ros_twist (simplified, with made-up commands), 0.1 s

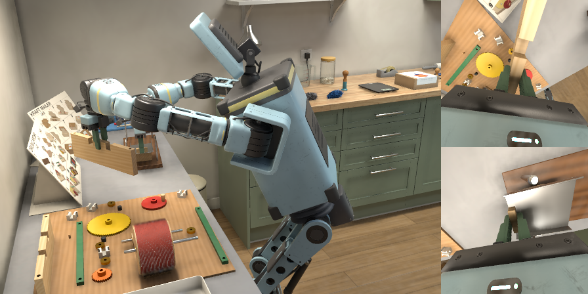R 629 -199 919, -1 0 -100, 42 -91 0, 14. L 637 139 1069, -1 1 -100, -44 -90 0, 20. Base. Camera -113 1508 1620, 20 -91 -36, -98 -20 -4

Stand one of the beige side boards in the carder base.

right_twist: {linear: {x: 0.001, y: 0.001, z: -0.023}, angular: {x: -0.04, y: -0.01, z: 0.00}}
right_gripper: {position: 0.000}
left_twist: {linear: {x: 0.000, y: 0.000, z: 0.000}, angular: {x: 0.00, y: 0.00, z: 0.00}}
left_gripper: {position: 0.000}
cmd_vel: {linear: {x: 0.000, y: 0.000}, angular: {z: 0.00}}
